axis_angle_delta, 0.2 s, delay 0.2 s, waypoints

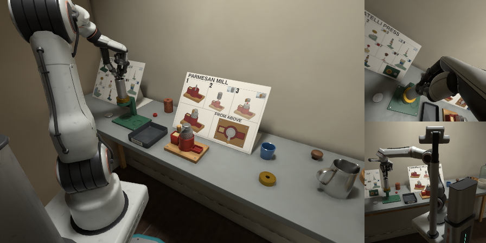R 614 191 1098, 3 -2 -100, 85 -52 3, 0, tips 22 56 176, 34 75 178, 9 77 177, -14 61 79, -31 60 72. Base. Camera -266 -343 1388, 84 20 -51, 22 -98 -1

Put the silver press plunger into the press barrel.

position: 0.1 0.0 0.0; rotation: 0.86 -0.46 -0.24 0.2; thumb: 0.1 1.0 -0.3; index: -0.2 -0.5 -0.2; middle: 0.0 -0.4 -0.2; ring: 0.0 0.0 0.1; little: 0.1 -0.1 0.0
